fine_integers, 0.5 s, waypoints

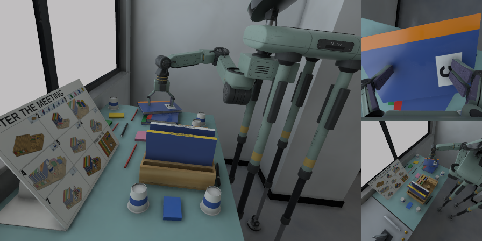R 604 -167 830, 0 0 -100, -97 -26 0, 116. Base. Camera 460 983 1269, 1 -91 -41, -99 -6 10
60442,-16719,82983,24934,-19104,-1,11601,0,0,0

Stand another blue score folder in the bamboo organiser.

60444,-17875,82775,22167,-22259,-11,11473,-14,11,0
